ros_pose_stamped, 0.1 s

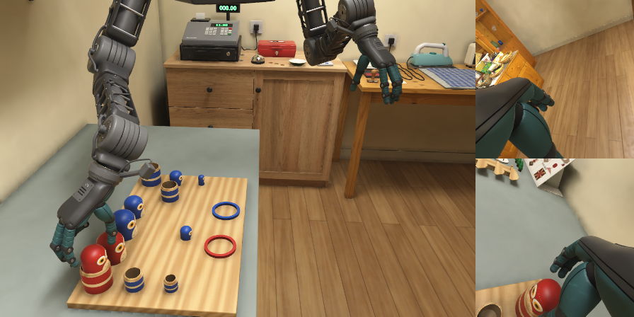R 496 -591 912, 0 1 -100, 22 -98 -1, 64, tips 14 7 125, 24 86 126, 7 85 126, -11 42 58. L 490 146 1104, 0 0 -100, -100 0 0, 96, tips 15 12 123, 21 -106 124, 4 -106 125, -13 -107 122. Base. Camera 1116 -647 1405, -75 47 -47, 52 85 1
right_pose: {position: {x: 0.4962, y: -0.5905, z: 0.9123}, orientation: {x: -0.994, y: -0.111, z: -0.001, w: 0.004}}
right_gripper: {position: 0.0639}
right_thumb: {thumb_x: 0.0144, thumb_y: 0.0068, thumb_z: 0.1246}
right_index: {index_x: 0.0241, index_y: 0.0859, index_z: 0.1260}
right_middle: {middle_x: 0.0068, middle_y: 0.0854, middle_z: 0.1257}
right_ring: {ring_x: -0.0106, ring_y: 0.0421, ring_z: 0.0581}
left_pose: {position: {x: 0.4900, y: 0.1459, z: 1.1039}, orientation: {x: 0.707, y: -0.707, z: 0.000, w: 0.000}}
left_gripper: {position: 0.0960}
left_thumb: {thumb_x: 0.0150, thumb_y: 0.0120, thumb_z: 0.1231}
left_index: {index_x: 0.0211, index_y: -0.1056, index_z: 0.1242}
left_middle: {middle_x: 0.0040, middle_y: -0.1062, middle_z: 0.1253}
left_ring: {ring_x: -0.0126, ring_y: -0.1069, ring_z: 0.1215}
base: {forward: 0.0000, left: 0.0000, turn_left: 0.000}

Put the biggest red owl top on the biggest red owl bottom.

right_pose: {position: {x: 0.4807, y: -0.5800, z: 0.9383}, orientation: {x: -0.994, y: -0.111, z: -0.001, w: 0.004}}
right_gripper: {position: 0.0725}
right_thumb: {thumb_x: 0.0145, thumb_y: 0.0032, thumb_z: 0.1245}
right_index: {index_x: 0.0240, index_y: 0.0901, index_z: 0.1259}
right_middle: {middle_x: 0.0068, middle_y: 0.0908, middle_z: 0.1255}
right_ring: {ring_x: -0.0106, ring_y: 0.0411, ring_z: 0.0641}
left_pose: {position: {x: 0.4898, y: 0.1459, z: 1.1039}, orientation: {x: 0.707, y: -0.707, z: 0.000, w: 0.000}}
base: {forward: 0.0001, left: 0.0000, turn_left: 0.000}
